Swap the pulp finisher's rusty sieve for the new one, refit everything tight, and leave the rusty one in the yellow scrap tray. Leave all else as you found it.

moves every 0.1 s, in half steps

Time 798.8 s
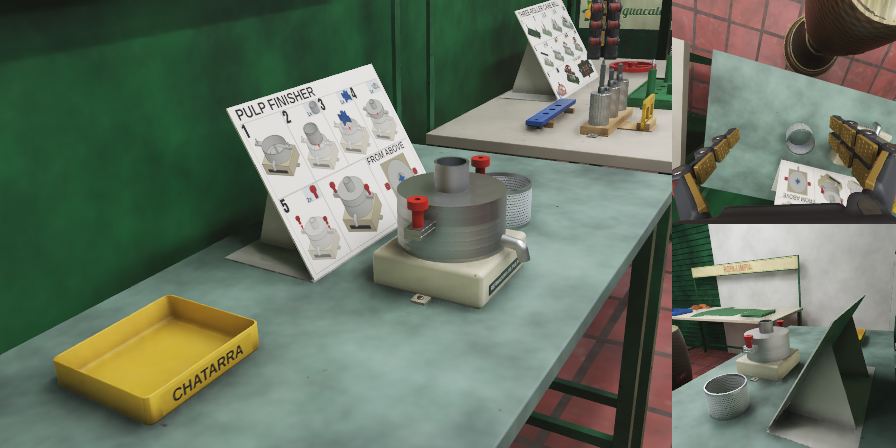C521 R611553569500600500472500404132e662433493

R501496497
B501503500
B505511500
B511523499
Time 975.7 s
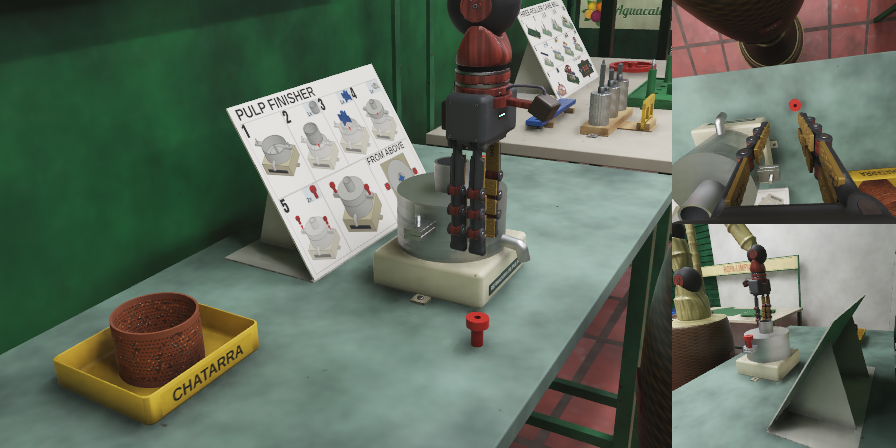C521 R542588465501600500439501421046e602440438

R496590455499468503500
R498572475499488503500
R501546491
R503522501
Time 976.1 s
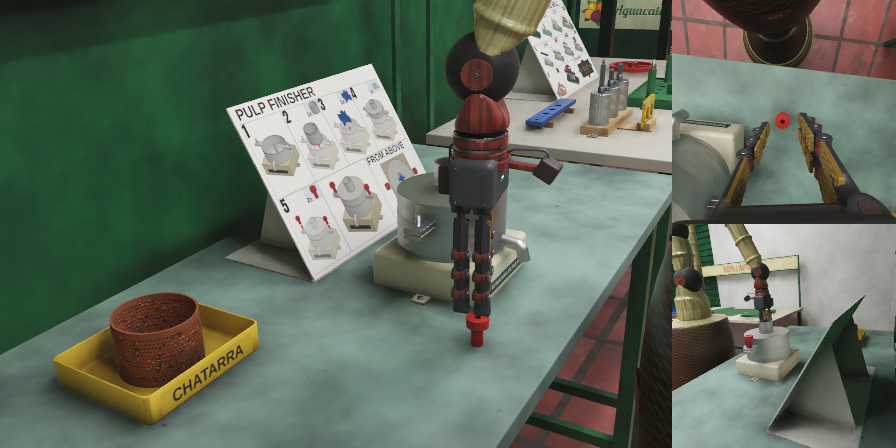C521 R541606457501600500458501409046e591446440

hold
R503498501
hold
hold
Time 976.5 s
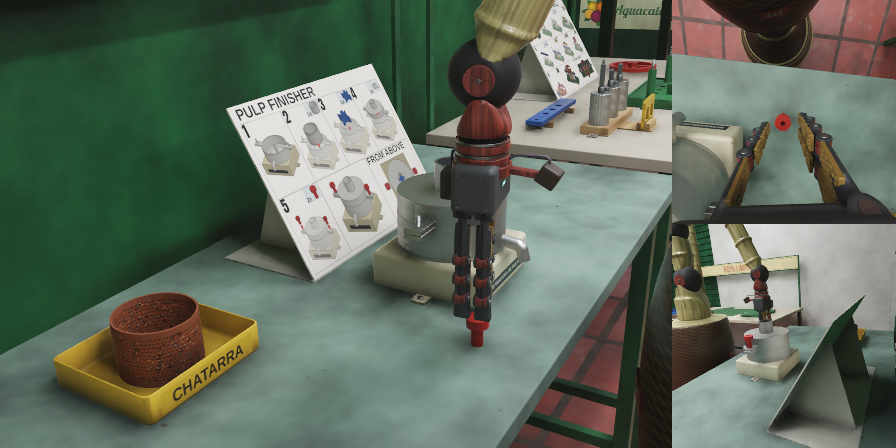C521 R541607457500600500458500409046e590447441

hold
R501498504
hold
R503498503
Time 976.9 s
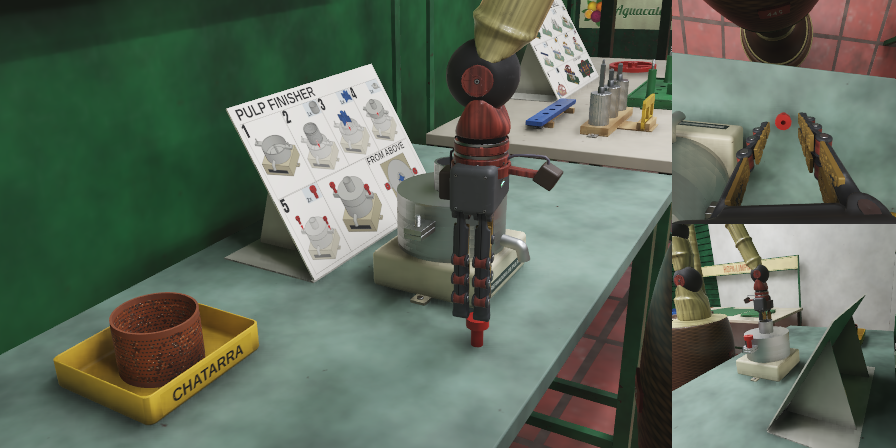C521 R541607458500600500458500409046e590447441

R503498501
R503498501
hold
R503500501500504500500
R503504501500512500500
R503514501500516500500
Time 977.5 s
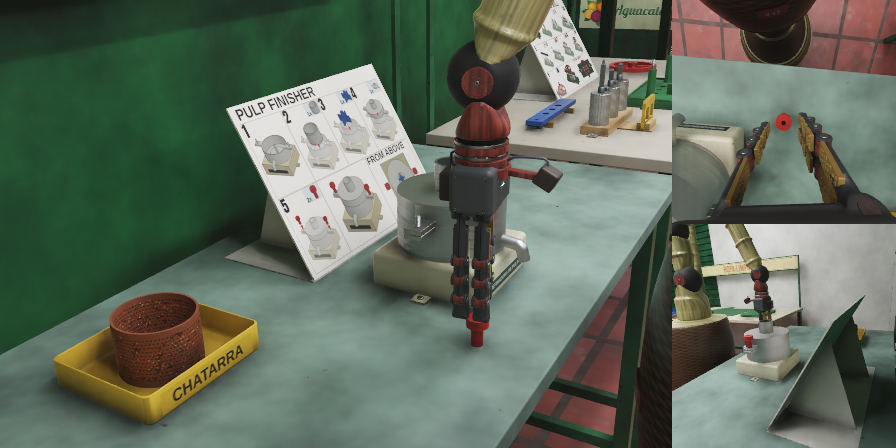C521 R541608458500600500456500410046e589447441

R503526501500516500500
R503532501500512500473
R503528501
R503516501
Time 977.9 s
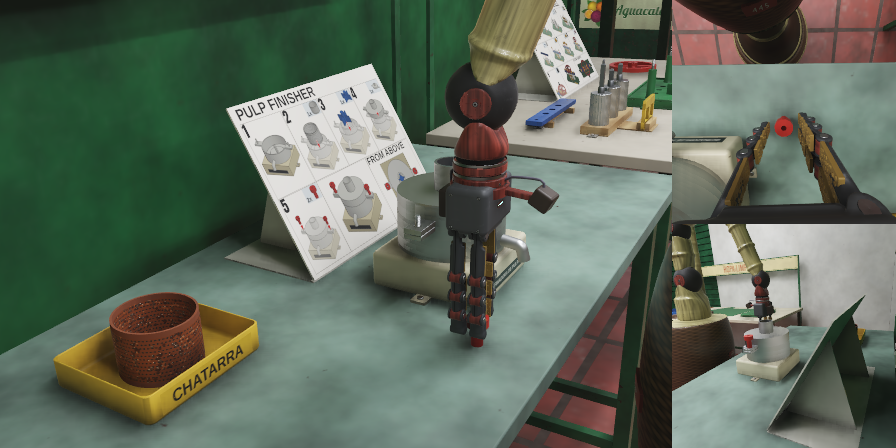C521 R541614458501600500447500415046e584451443

hold
hold
hold
hold
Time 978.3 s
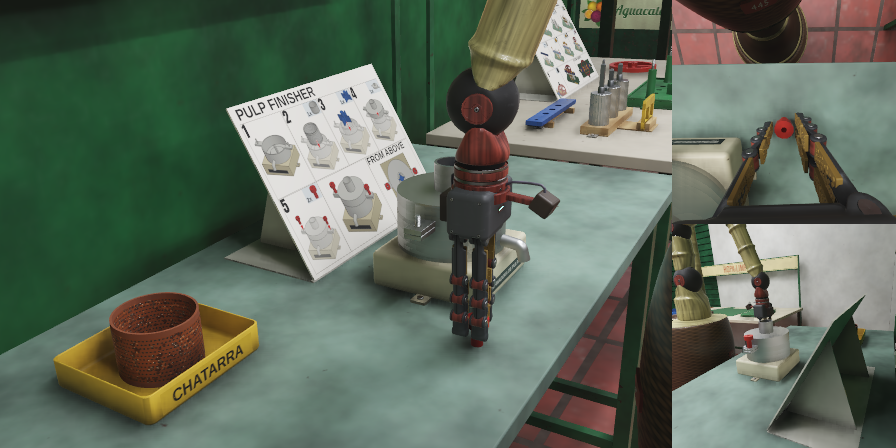C521 R541615458500600500447500415036e584451443

hold
hold
hold
hold
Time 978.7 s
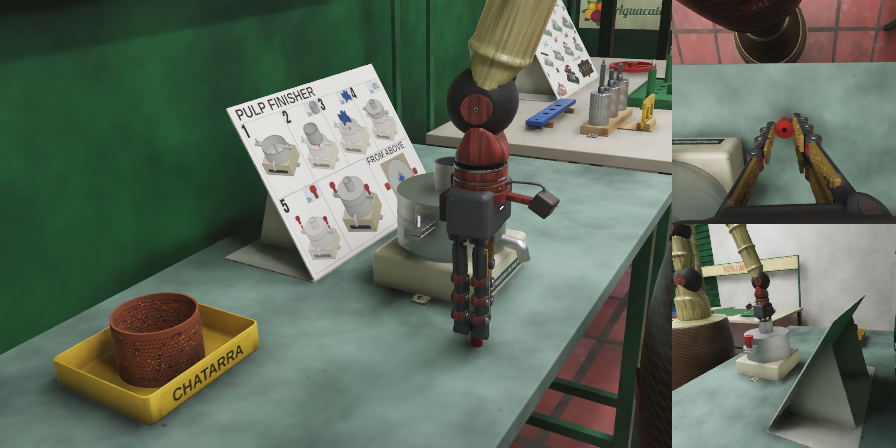C521 R541615458500600500447500415027e584451443

R502482499501500502490
R502464499501494502500
R499438504500472500500
R499424509499446498500
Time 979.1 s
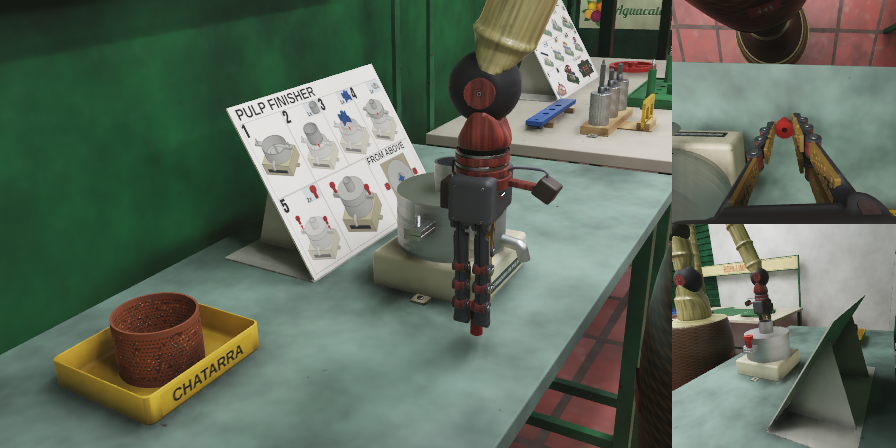C521 R541609458500600500454500411027e589448441

R496422514499420498500
R495430516500402500500
R491438519500394500500
R491446519501392497500
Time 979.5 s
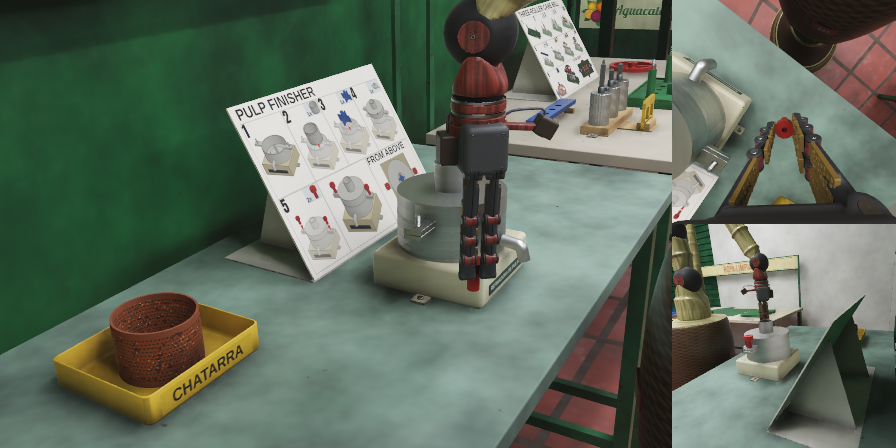C521 R540596460499600500507500400027e599441439

R490452522501394497500
R489456524500394500500
R489458526500394500500
R488460527500392500500
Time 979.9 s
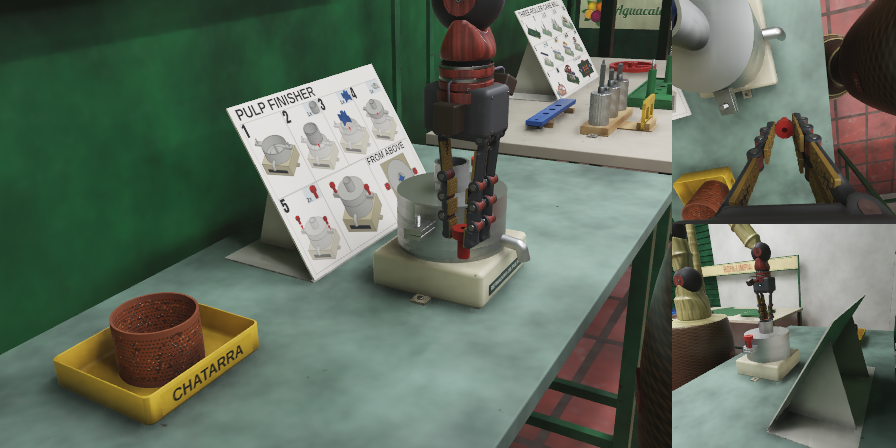C521 R537587465500600500574500432027e602439438

R486462530502392499500
R485464532502394499500
R482464537502394499500
R480464542500394500500
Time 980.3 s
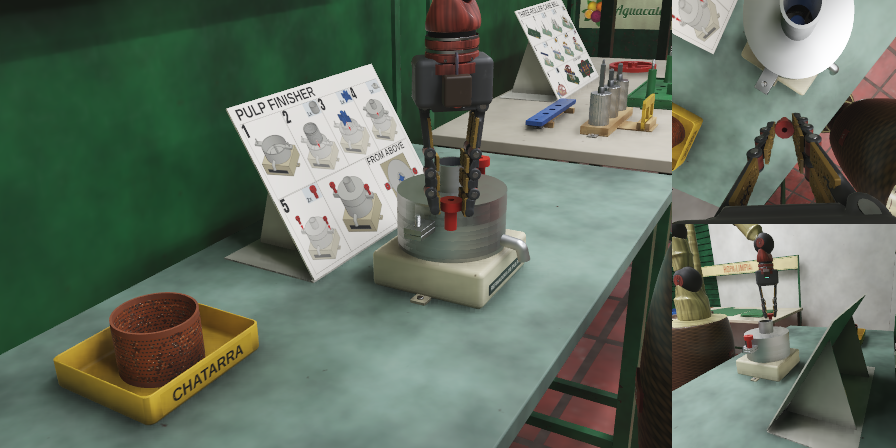C521 R533579472500600500599500511027e603438439

R475468552500396500500
R469474562500406500500
R469494562500434500500
R473510555502462499500
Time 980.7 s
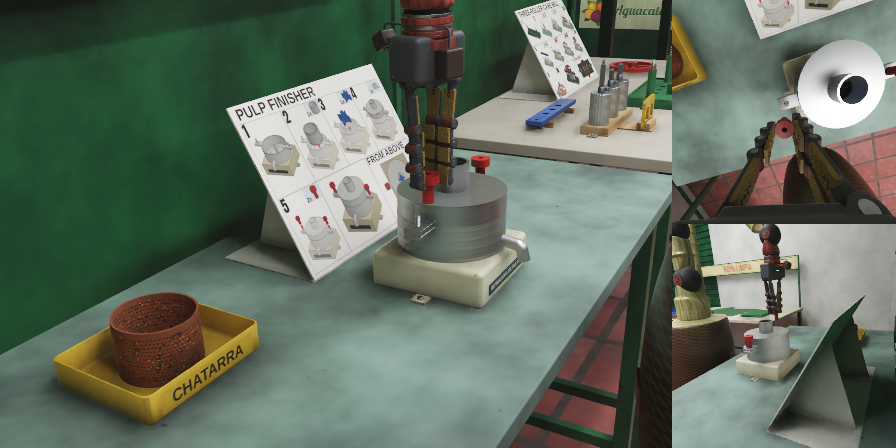C521 R527574484500600499573500568027e598439444

R485526532503484501500
R497528511
R506518498
R505504496
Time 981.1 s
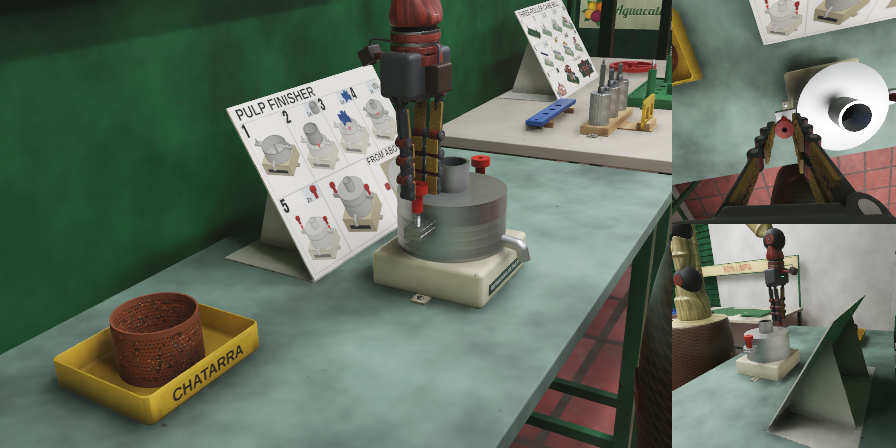C521 R525580488500600500568500573027e594442448

R501498497500500500500
hold
hold
R502500499
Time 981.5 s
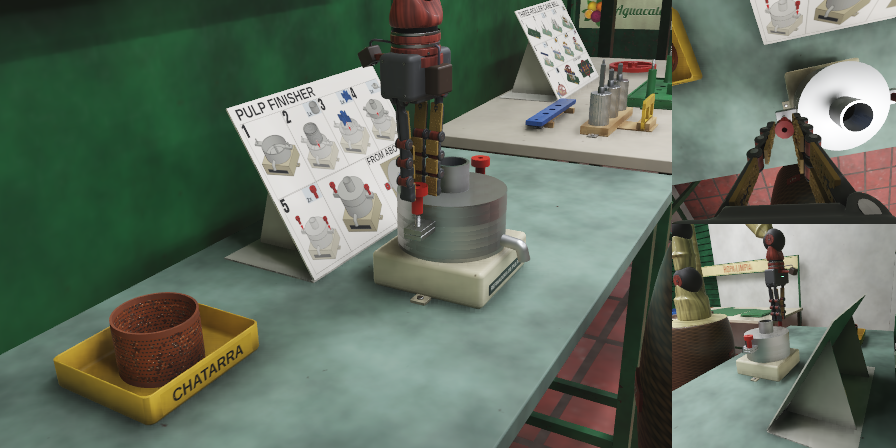C521 R525580488500600500568500573027e593442448

R504500499
R504502499
R504504499
R502504499
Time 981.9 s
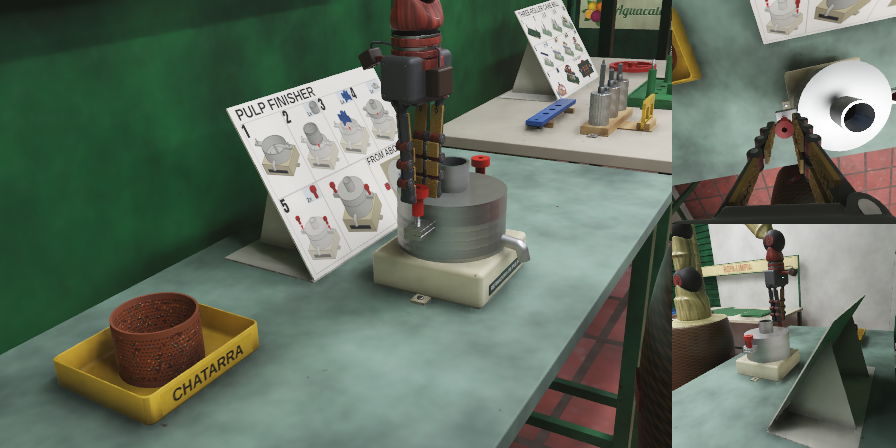C521 R525581488500600500568500573027e593442448

R502504499
hold
hold
hold
hold
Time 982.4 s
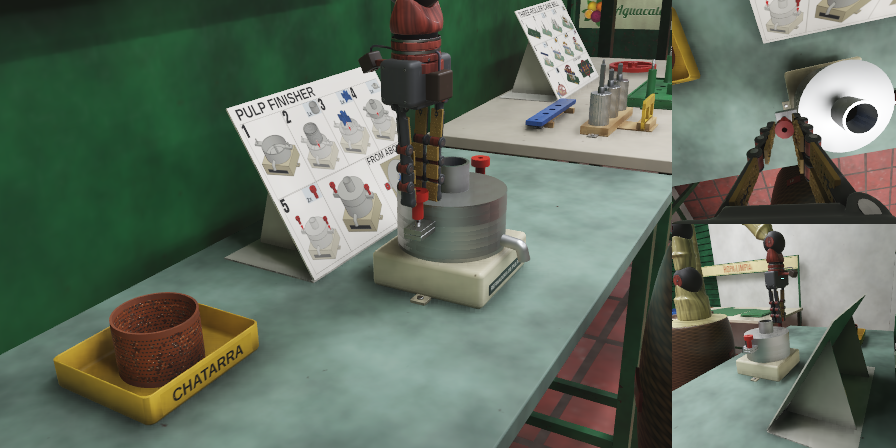C521 R525582488500600500568500573027e592442448

hold
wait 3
R504504499
R504512499500504500500
R502510499500530500500
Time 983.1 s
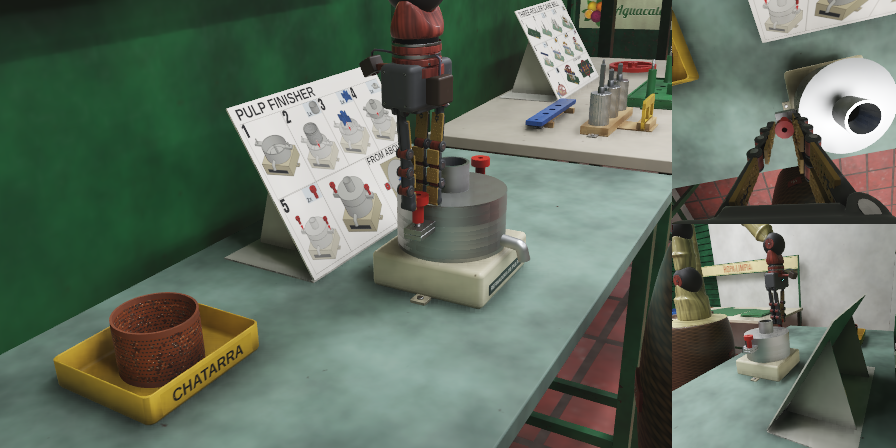C521 R525583488500600500569500573027e592443449

R502502499500560500500
R504498499501590502500
R504498499500608500500
R504498499500616500500
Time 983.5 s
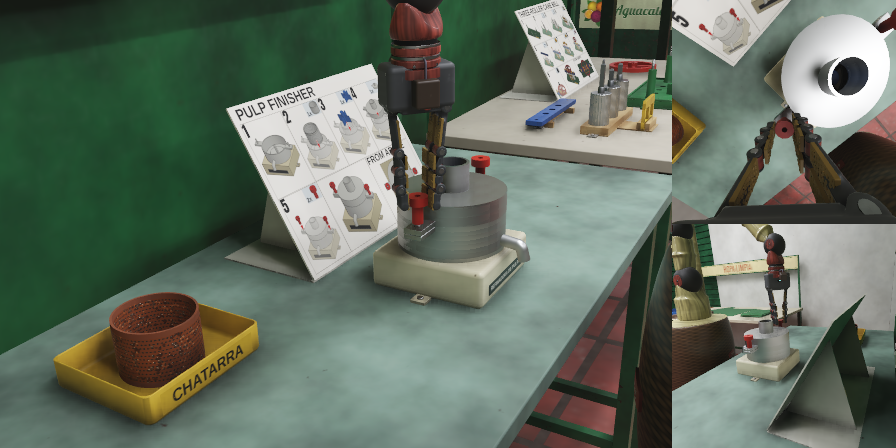C521 R525584488500600500599500514027e592443449

R504498499500616500500
R504498499500616500500
R504498499501616502500
R503498497501616502500
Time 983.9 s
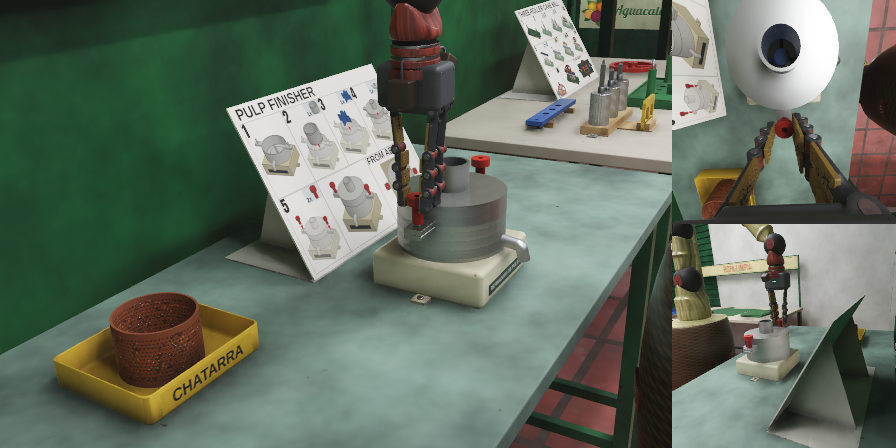C521 R525584488500600500577500436027e591443449

R503498497501616502500
R503498497501618502500
R503498497501618502500
R503498497501616502500
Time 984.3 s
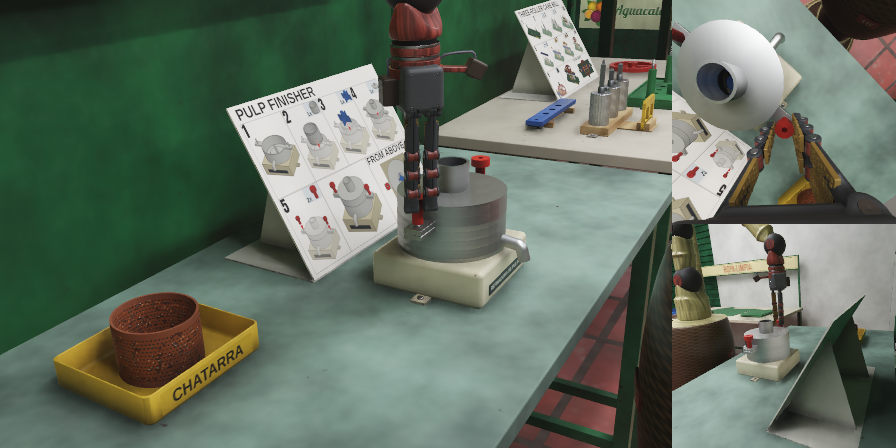C521 R525584488500600500515500401027e591443449

R503498497501616502500
R503498495501616502500
R503498495500618500500
R503498495500618500500
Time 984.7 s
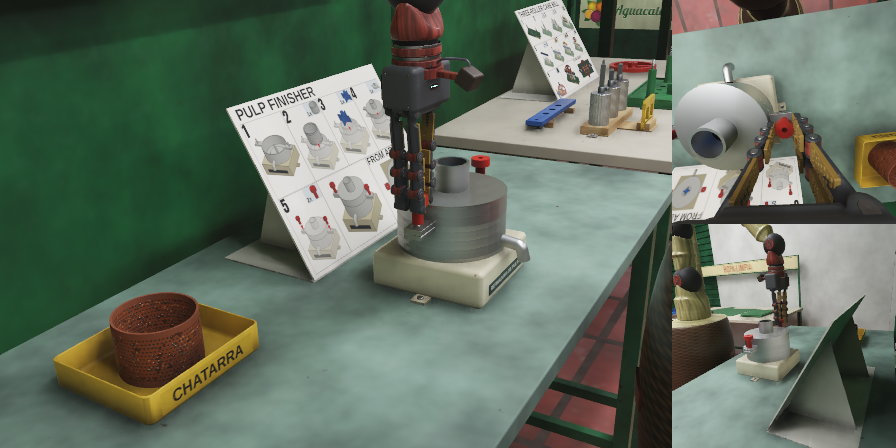C521 R525584488500600500429500429027e592443449

R503496495500616500500
R501496496500616500500
R501496496500616500500
R501496497501616502500
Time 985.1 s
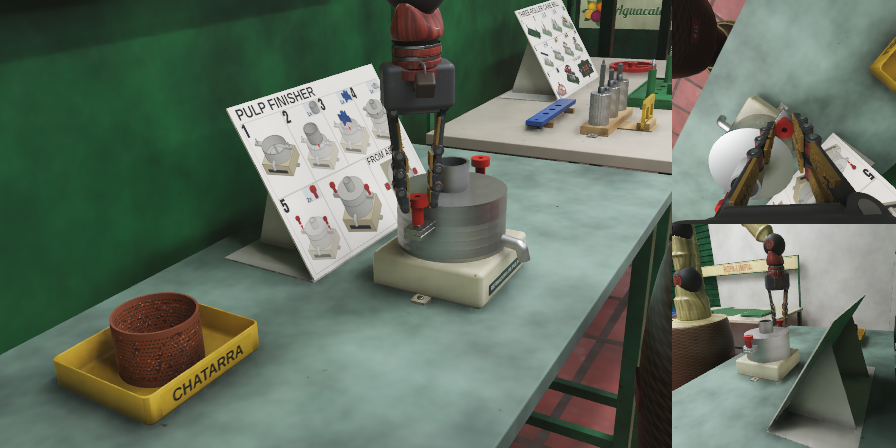C521 R525584488500600500400500504027e592443449

R501496497501616502500
R501496497501618502500
R501496497501618502500
R501496497501616502500
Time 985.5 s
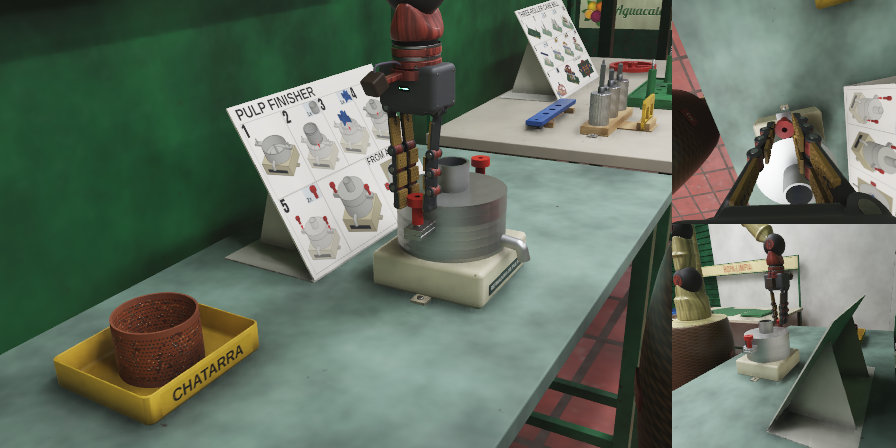C521 R525584488500600500436500577027e592443449

R501496497501616502500
R501496497501616502500
R501496497501612502500
R502496499501594502500
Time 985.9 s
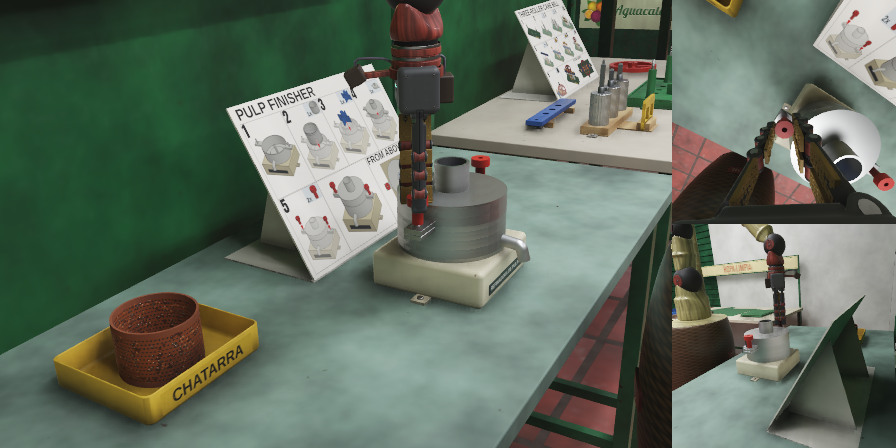C521 R525584488500600500510500600027e591443449

R502496499501568502512
R502496499500536500500
hold
hold
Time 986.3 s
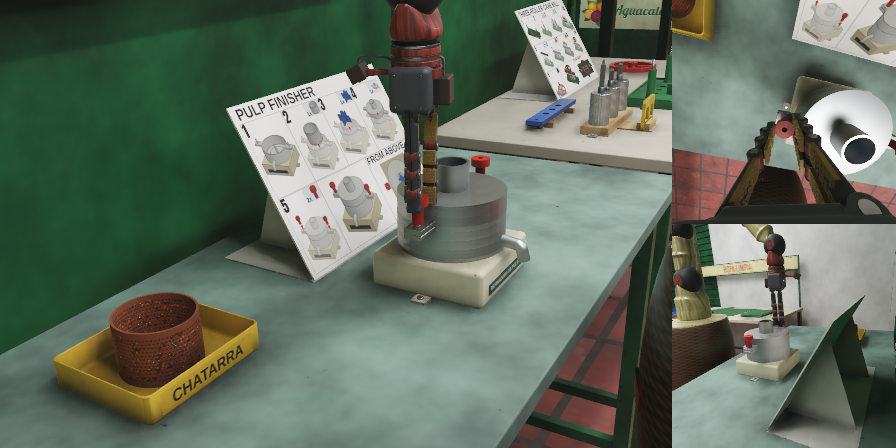C521 R525584488500600500532500595027e591443449

hold
hold
hold
hold
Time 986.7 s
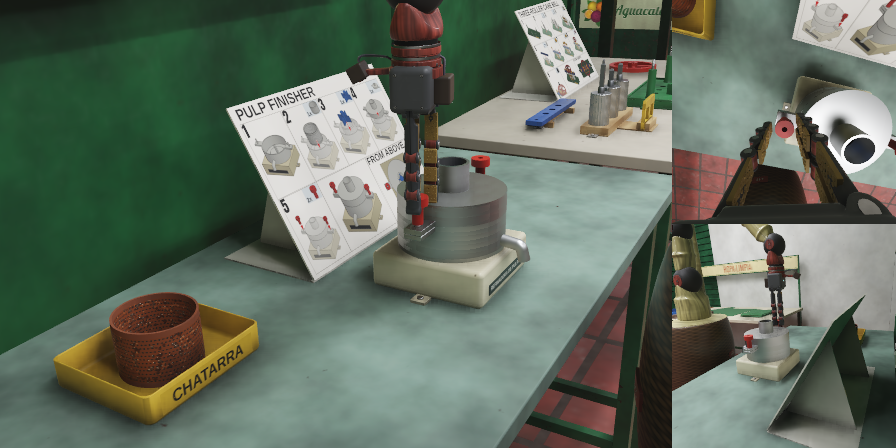C521 R525584488500600500532500595039e591443449

R502498499501494502500
R502496499501462502500
R504496501500426500500
R503496501502398499500
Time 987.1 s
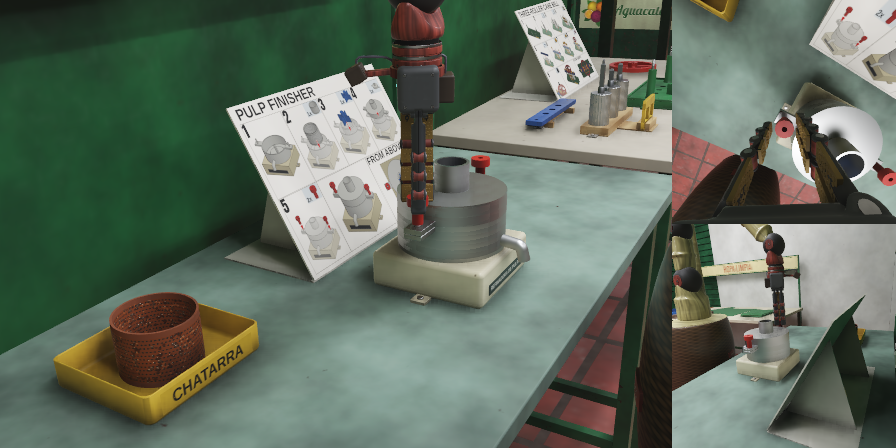C521 R525584488500600500498500600039e592443449

R502498499502388499500
R501498497500384500500
R504498499499384498500
R503498501499384498500
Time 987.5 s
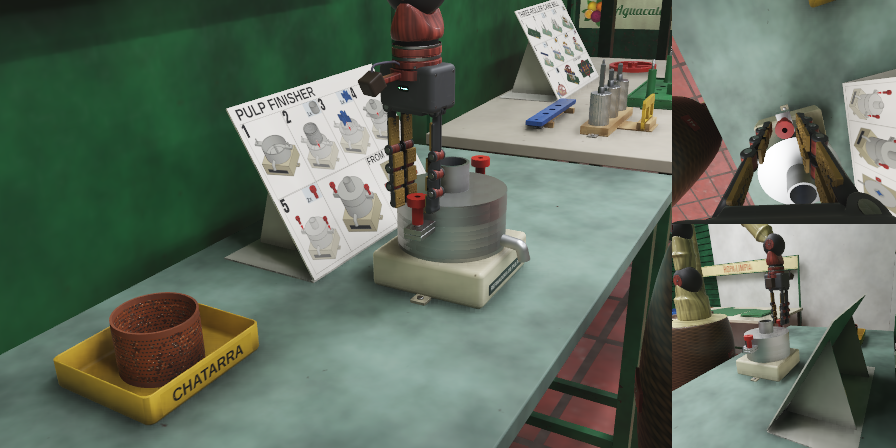C521 R525584488500600500425500566039e592443449

R503496501500384500500
R502496499500384500500
R504496499500384500500
R502498499500382500500
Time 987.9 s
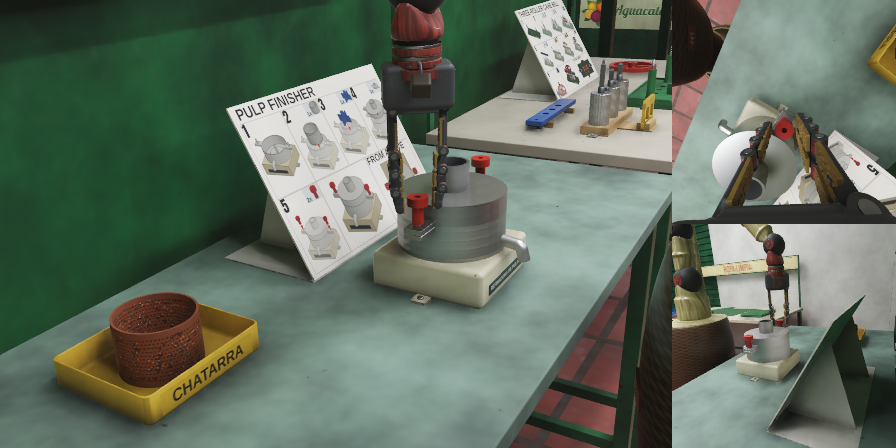C521 R525584488500600500401500490039e592443449

R502498499500382500500
R502498499500384500500
R502496499500384500500
R503496501500384500500
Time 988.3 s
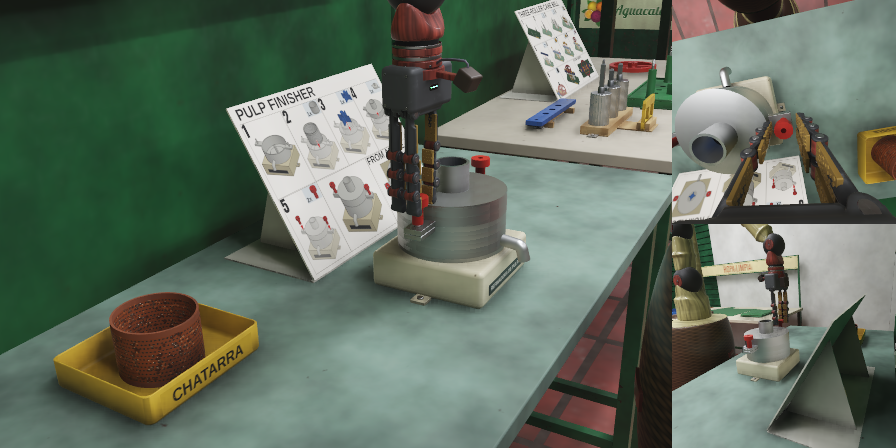C521 R525584488500600500441500419039e592443449

R503496501502384499500
R502498499502384499500
R501498497500384500500
R502498499500384500500
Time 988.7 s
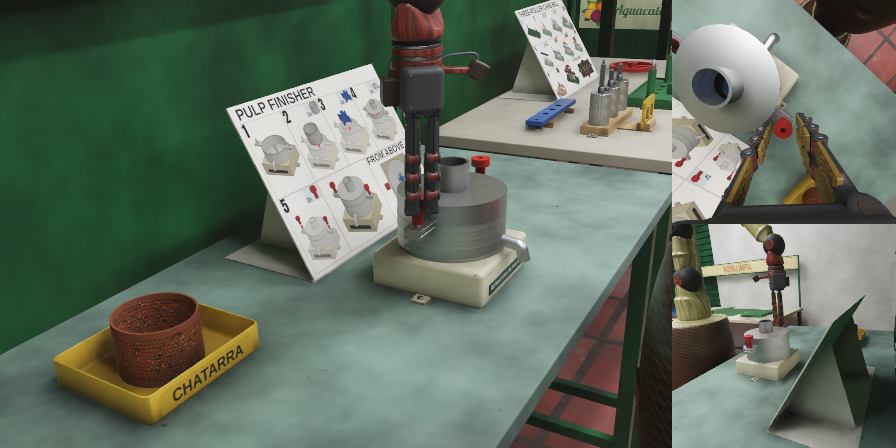C521 R525584487500600500509500400039e592443449

R503496501500384500500
R502496499500382500500
R502496499500382500500
R502498499502384499500
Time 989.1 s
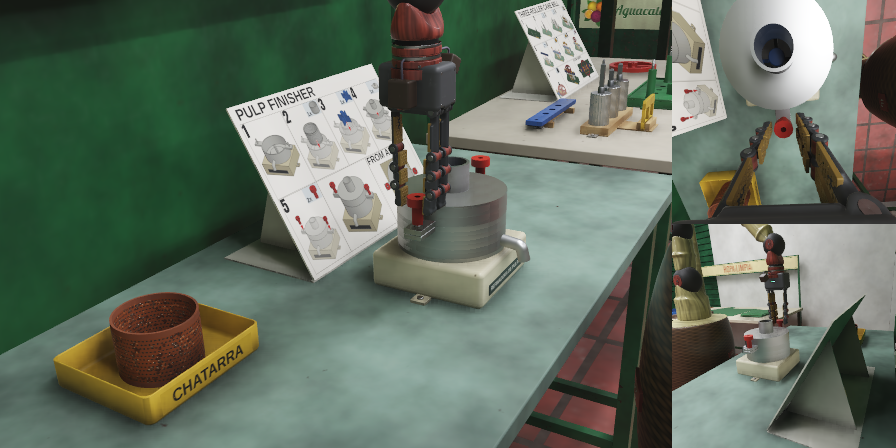C521 R525584488500600500586500448039e592443449

R502498499502386499481
R502498499500394500500
R502496499500410500500
R503496501500446500500
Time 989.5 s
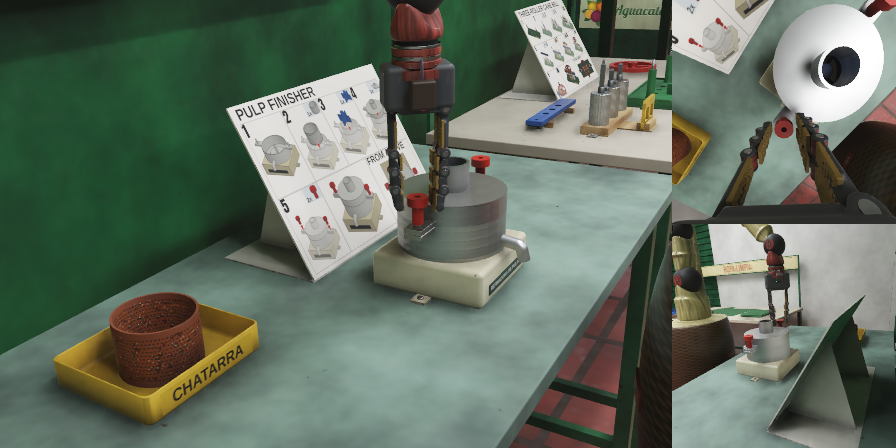C521 R525584488500600500599500515038e591443449

R502496499500478500500
hold
hold
hold
